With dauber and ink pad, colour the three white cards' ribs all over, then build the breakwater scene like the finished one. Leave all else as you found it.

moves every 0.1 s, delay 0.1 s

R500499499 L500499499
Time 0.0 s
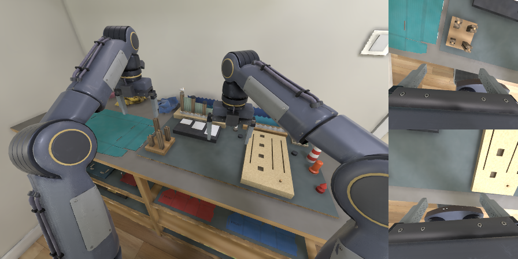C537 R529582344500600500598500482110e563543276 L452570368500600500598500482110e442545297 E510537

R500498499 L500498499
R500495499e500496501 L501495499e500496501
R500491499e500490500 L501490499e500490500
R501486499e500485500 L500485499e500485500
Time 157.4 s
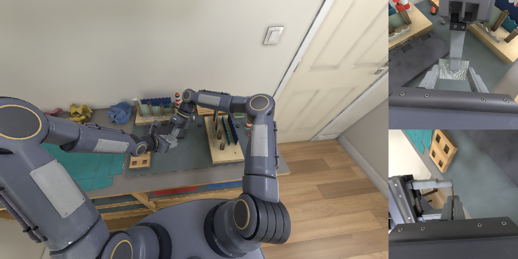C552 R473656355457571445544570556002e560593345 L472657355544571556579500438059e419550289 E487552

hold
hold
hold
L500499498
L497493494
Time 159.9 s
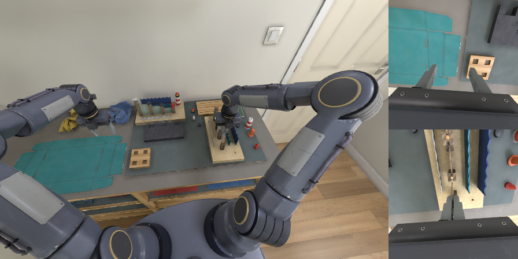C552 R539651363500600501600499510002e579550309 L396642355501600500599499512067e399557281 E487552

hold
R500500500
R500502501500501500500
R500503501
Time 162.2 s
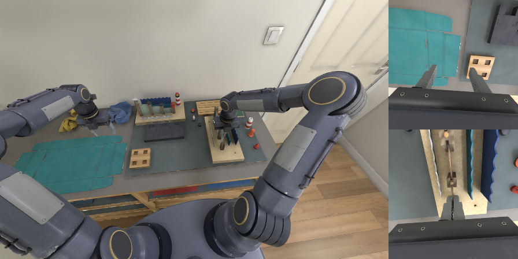C552 R539659364500600501600500509002e578554314 L397642355500600500599500512067e399557281 E487552

hold
R501499499
hold
hold
R500505499e503505505
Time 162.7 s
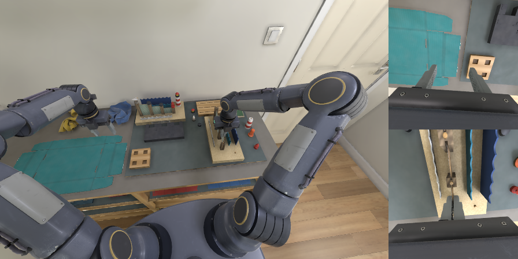C552 R539659364500600501600500509002e578554314 L397642355500600500599500512067e399557281 E487552

R500511499
R500519499
R500523499
R500522498 L500499499
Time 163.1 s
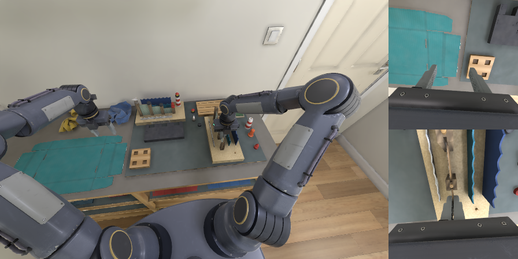C552 R539665364500600500600500509002e579557317 L397642355500600500599500512067e399557281 E487552

R500516499500500500510
R500509499
hold
hold
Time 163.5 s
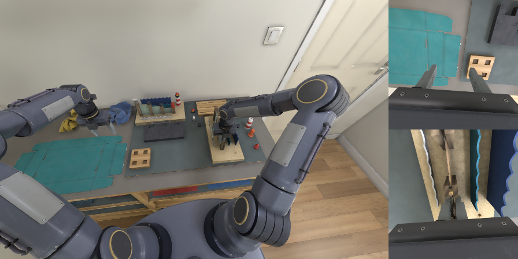C552 R539671364501600500600499509012e578560321 L397642355500600500599500512067e399557281 E487552

hold
R500493499 L500494499
R500485499 L500487499
R501473499 L500483499
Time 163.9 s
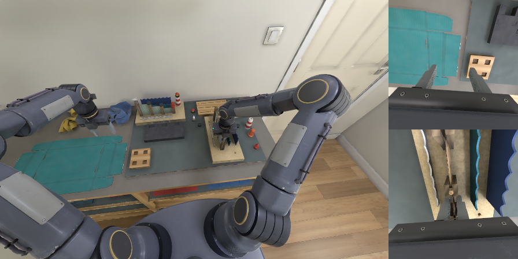C552 R539669364501600500600499509012e578560320 L396641355500600500599500512067e399557280 E487552

R501463499 L501484499
R500455499 L501488499
R500454499
R500453500e502487480
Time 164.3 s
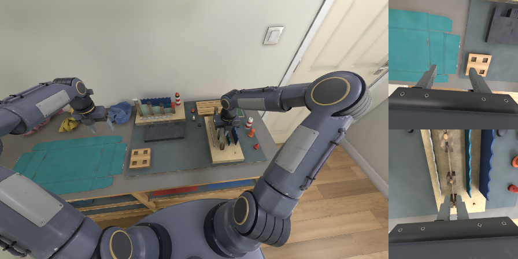C552 R539653364500600500600499509012e578553313 L397635355500600500599500512067e400555279 E487552

R500457499
R500466499
R500477499
R500487499
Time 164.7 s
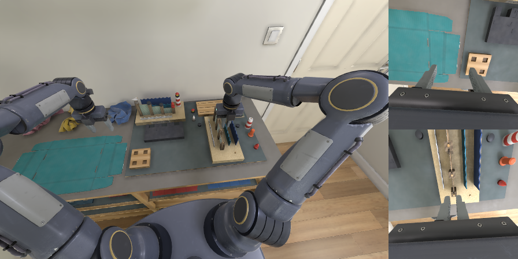C552 R539637364500600500600500509012e579547305 L397635355500600500599500512067e400555279 E487552

hold
hold
hold
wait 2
B501505508
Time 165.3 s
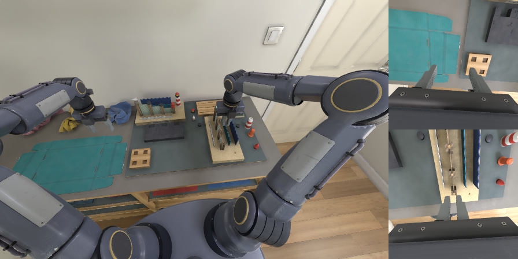C552 R539635364501600500600499509012e578546303 L397635355500600500599500512067e400555279 E487552

B504516524
B506530542
R495498499 B507539554
B507542559
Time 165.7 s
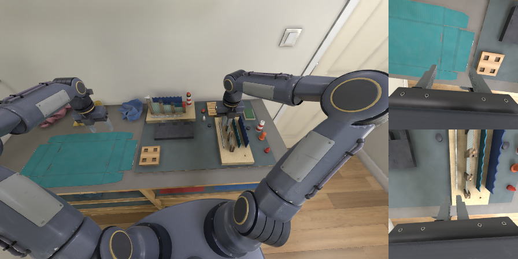C552 R538636364500600500600500509012e581547301 L396635355500600500599500512067e402555281 E487552

B507540557
B506531545
B504520530
L503499500
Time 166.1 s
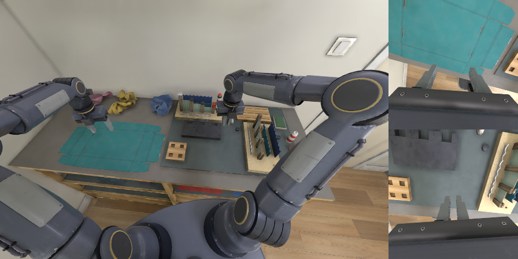C552 R539635364501600500600499509012e582546302 L397635355501600500599499512067e403555280 E487552

hold
hold
hold
hold
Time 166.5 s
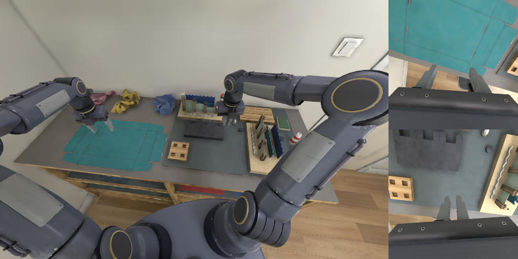C552 R539635364500600500600500509012e578546303 L396635355500600500599500512067e400555279 E487552

hold
hold
hold
E495500
E474499
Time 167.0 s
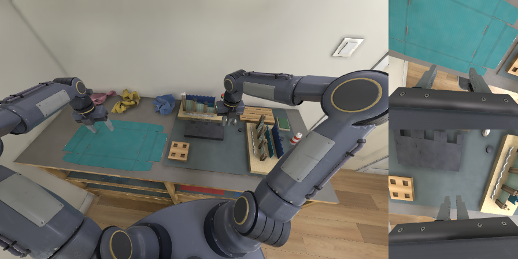C552 R539635364501600500600499509012e578546303 L396635355500600500599500512067e400555279 E487552

E445498
E421497
E415497
E433497
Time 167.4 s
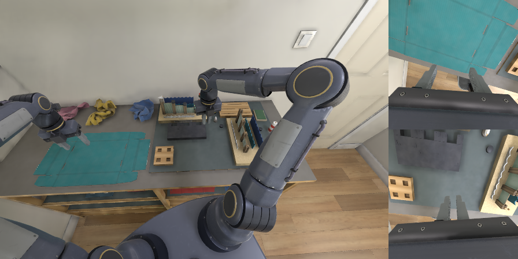C551 R509635369500600500595499530012e561547318 L372636329500600500594500533067e392555256 E474552

hold
hold
hold
hold
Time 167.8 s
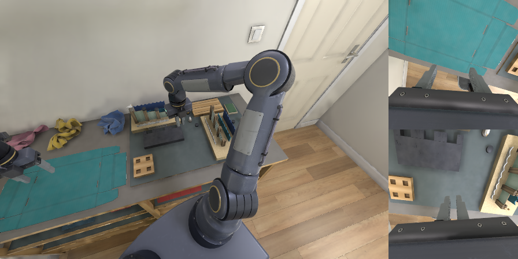C551 R484636368500600500588499547012e545547327 L357636304500600500587500550067e390555236 E464551

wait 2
R501500500500500500530
R504505506500497500500
R509512514500494500500
R514521525500491500500
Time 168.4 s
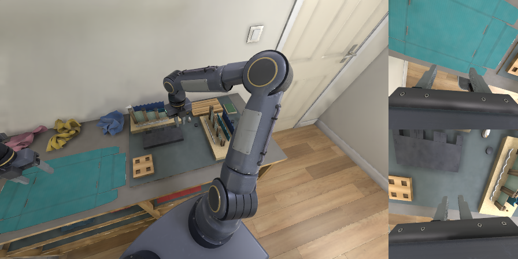C551 R485637370501600500587499550027e544547328 L357636303500600500587500550067e390555235 E464551

R518529533500488500500
R520532537500486500500
R521532538500485500500
R522532538500485500500
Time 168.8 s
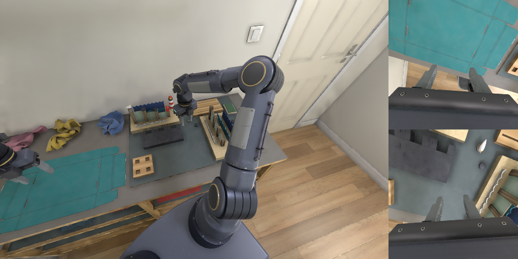C551 R492649384500600500576500565042e545554336 L357636303500600500587500550067e390555235 E464551

R521532538501486501500
R520533538501486501500e506534524
R520533536501486500500e505536524
R516533529500488500500
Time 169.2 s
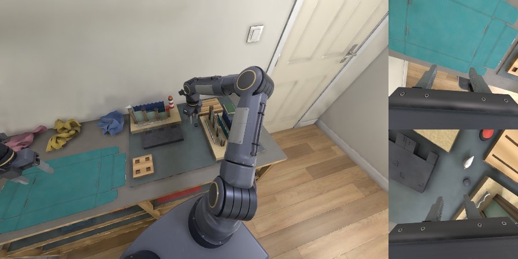C551 R501663400500600500561500579042e547567347 L357636303500600500587500550067e390555235 E464551

R512532521501491500500
R506529511
R502521503
R500512500
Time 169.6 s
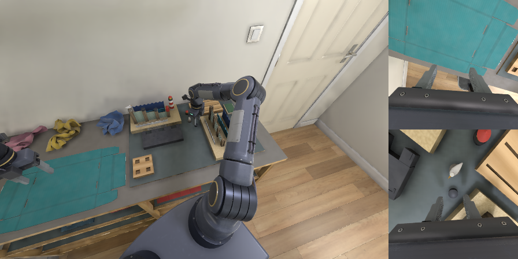C551 R505677408500600500553500585042e547580354 L357636303500600500587500550067e390555235 E464551

R500503499500500500500
R500499499
hold
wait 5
R499504499
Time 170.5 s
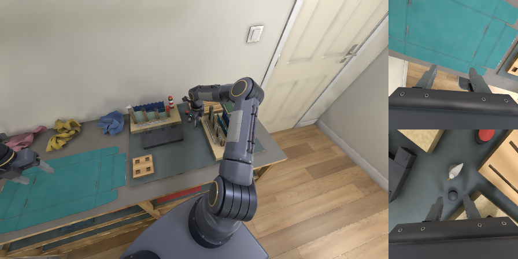C551 R505679408500600500553500585042e547581354 L357636303500600500587500550067e390555235 E464551

R499510498
R500513498
R501512499
R501507499
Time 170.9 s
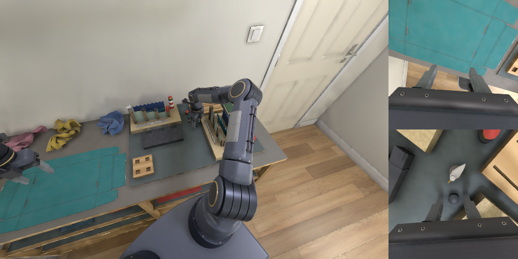C551 R504683408500600500553500585042e547582355 L357636303500600500587500550067e390555235 E464551

hold
hold
R500498499500500500478
hold
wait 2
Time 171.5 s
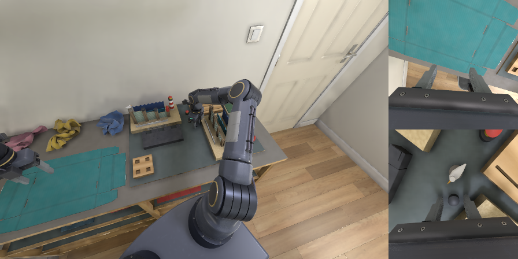C551 R504684408500600500553500585042e546583356 L357636303500600500587500550067e390555235 E464551

hold
hold
hold
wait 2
R500499499500500500494
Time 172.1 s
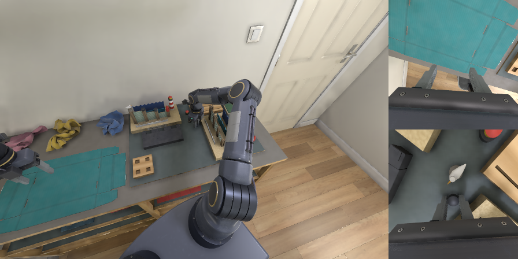C551 R504684408500600500553500585023e546583356 L357636303500600500587500550067e390555235 E464551

R500498499
R501490499
R503480498
R509468492
R517462485
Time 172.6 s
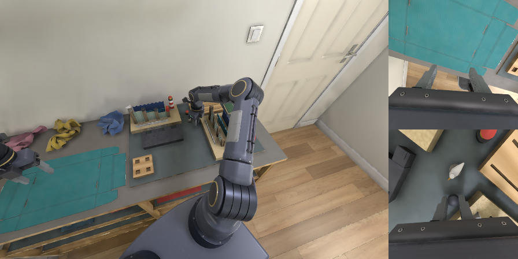C551 R505679407500600500553500585023e547581355 L357636303500600500587500550067e390555235 E464551

R524459480e522469475
R528461478500500500500
R530462476
R531463475
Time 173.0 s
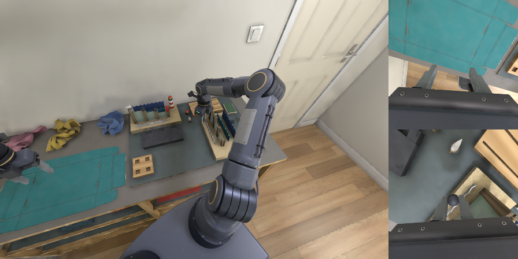C551 R515662399500600500553500585023e555568345 L357635303500600500587500550067e390555235 E464551

R532469474
R535476472
R533489474
R526502479
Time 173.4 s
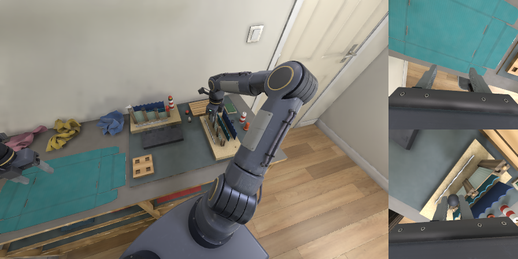C551 R529650389500600500553500585023e561554329 L357635303500600500587500550067e390555235 E464551

R516511487
R506515494
R502511498
hold
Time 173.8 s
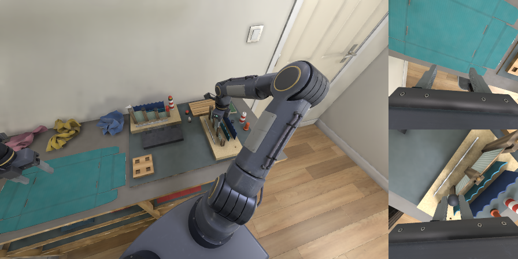C551 R535655384500600500553500585023e563552325 L357636303500600500587500550067e390555235 E464551

hold
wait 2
R502500498
R504501497
R505502497
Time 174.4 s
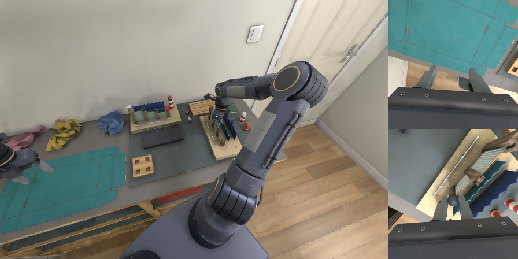C551 R535655384500600500553500585023e563553325 L357636303500600500587500550067e390555235 E464551

R504502497
R503503497
R502503498
R501504499
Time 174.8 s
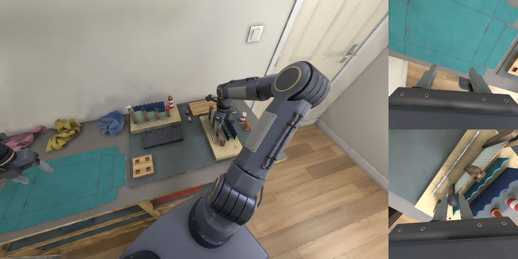C551 R537657383500600500553500585023e564553325 L357635303500600500587500550067e390555235 E464551

R500504499
R500504499
R500502499e504504503
hold
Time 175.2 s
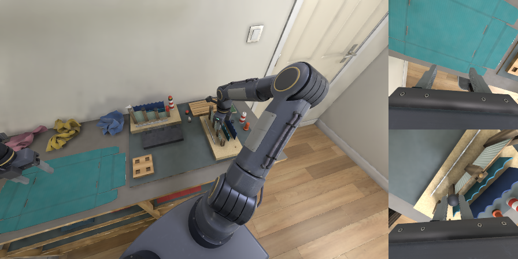C551 R537659383500600500553500585023e564553326 L357636303500600500587500550067e390555235 E464551

hold
hold
R500500499500500500513
hold
hold
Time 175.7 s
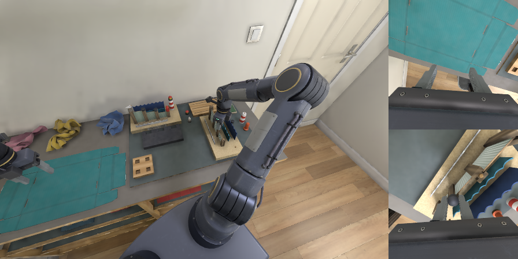C551 R537659383500600500553500585023e565554326 L357636303500600500587500550067e390555235 E464551

hold
R500498499
R500489499
R502480500500500500512
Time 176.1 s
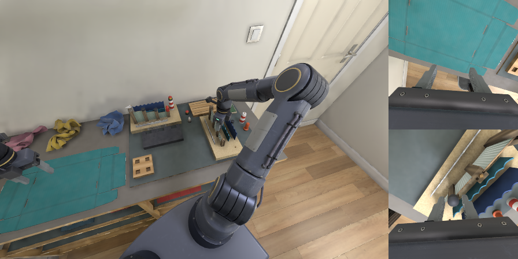C551 R537659383500600500553500585036e565554326 L357636303500600500587500550067e390555235 E464551

R508477505500501500500
R517482511500503500500
R529492521500505500500
R539502527500506500500
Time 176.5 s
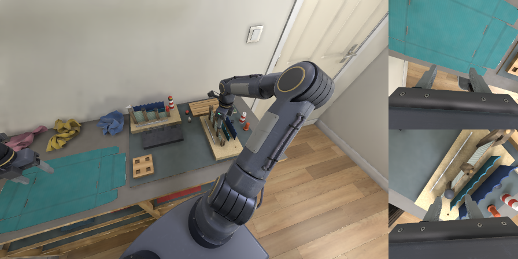C551 R540651386500600500554500584048e565552323 L357636303500600500587500550067e390555235 E464551

R544509531500507500500
R544511532501508500500
R545511533501508500500
R544511532500507500500e513532520
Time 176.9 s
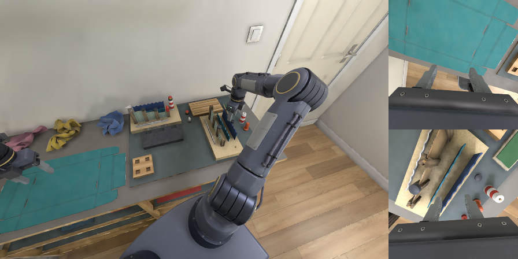C551 R557654398500600500562500578048e569560329 L356636303500600500587500550067e389555235 E464551

R542510531500507500500e511534521
R541510530501507499500e508535521
R533508523501506499500
R522505515501504500500
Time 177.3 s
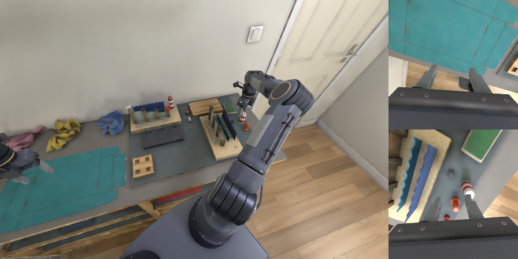C551 R577659413500600500571501571048e574576340 L356636303500600500587500550067e389555235 E464551

R510501507
R503499502
R500499499500500499500
hold
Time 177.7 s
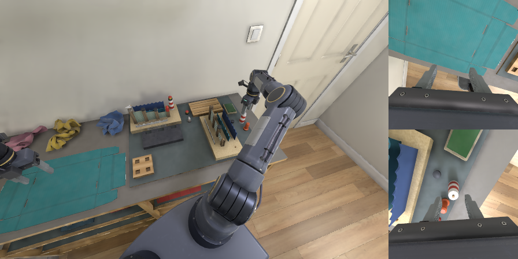C551 R581660416499600500573501569048e574579341 L356635303500600500587500550067e389555235 E464551

R500500499
R500506499
R499513499
R499519499
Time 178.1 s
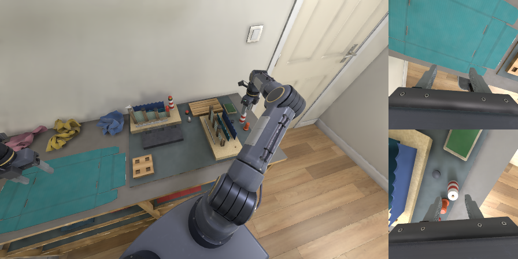C551 R581661416500600500573500569048e574580342 L357636303500600500587500550067e389555235 E464551

R499522500
R500520499
R500516499
R500509499
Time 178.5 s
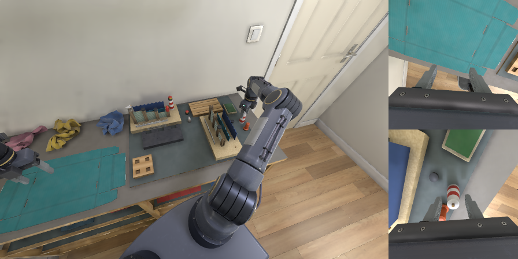C551 R581670416500600500573500569048e574584343 L356636303500600500587500550067e389555235 E464551

hold
hold
R500498498500500500476
hold
hold
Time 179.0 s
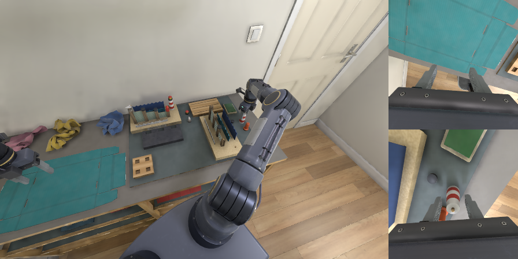C551 R581673417500600500573500569048e575585344 L357636303500600500587500550067e389555235 E464551

hold
hold
R500499499501500500494
R500498499
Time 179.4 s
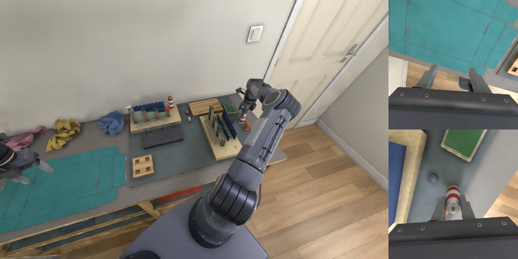C551 R581673416500600500573500569027e575585344 L356636303500600500587500550067e389555235 E464551

R499489498
R498479496
R495468486
R491462475
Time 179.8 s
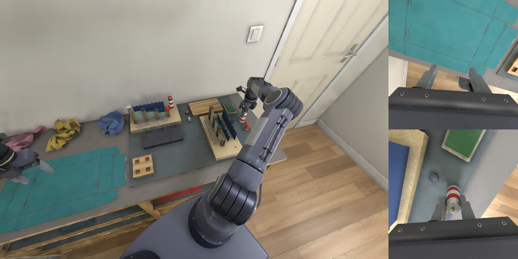C551 R580669416500600501573500569027e574582342 L356636303500600500587500550067e389555235 E464551

R487460466
R485464461
R484468458
R483472456e492463465
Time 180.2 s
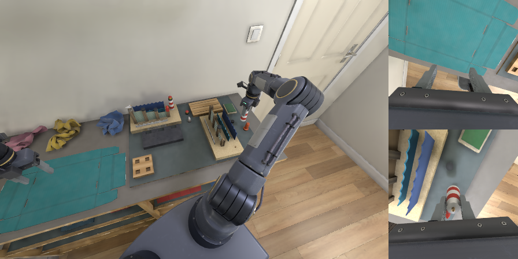C551 R576653404500600501573499569027e573564331 L356636303500600500587500550067e389555235 E464551

R482480453e490466464
R482490451
R481497449
R480501450
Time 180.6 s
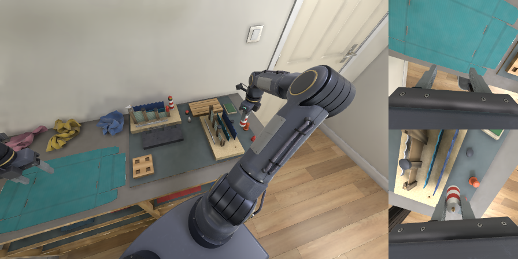C551 R569645385500600501573499569027e569549315 L356636303500600500587500550067e389555235 E464551

R482511454
R485522461
R491529473
R495529485
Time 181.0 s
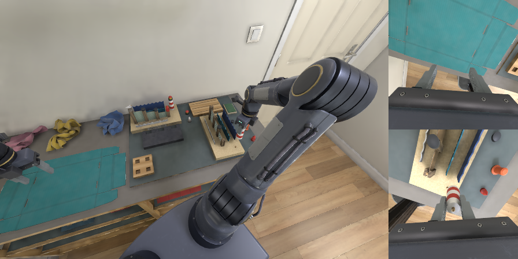C551 R561650366500600501573499569027e562541306 L357636304500600500587500550067e390555236 E464551

R498526492
R499519497
R500511498
hold
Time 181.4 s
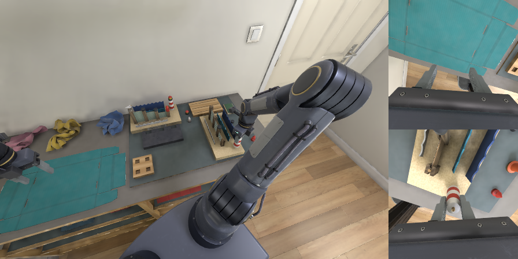C551 R559662362500600500573500569027e565544310 L356636304500600500587500550067e389555236 E464551

hold
hold
R501500498
R502501497
R502502496
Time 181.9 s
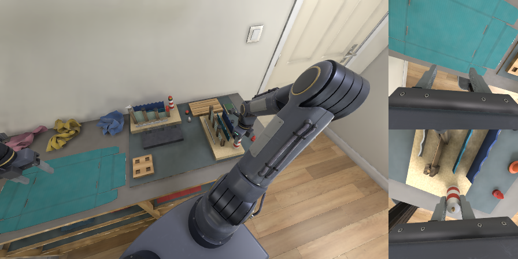C551 R560662362500600500573500569027e565544310 L356636304500600500587500550067e389555236 E464551

R501503497
R500504499
R500505499
R500499499
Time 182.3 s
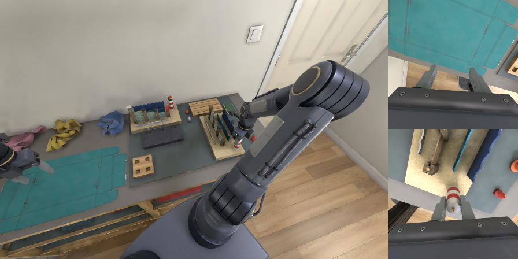C551 R560663361500600500573500569027e565545310 L356636304500600500587500550067e389555236 E464551

hold
hold
hold
hold
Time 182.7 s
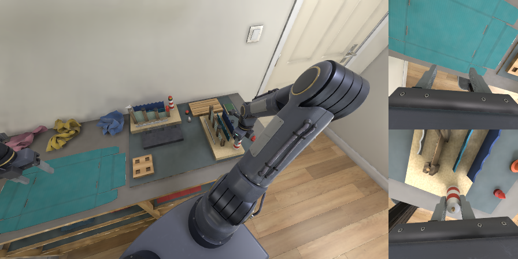C551 R560663361500600500573500569027e565545310 L356636304500600500587500550067e389555236 E464551

hold
R500497499
R500495499
hold
R501498499
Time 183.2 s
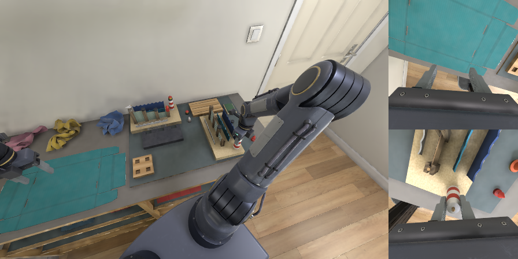C551 R560662361500600500573500569027e565544310 L356636304500600500587500550067e389555236 E464551

hold
hold
hold
R500501499
R500503499
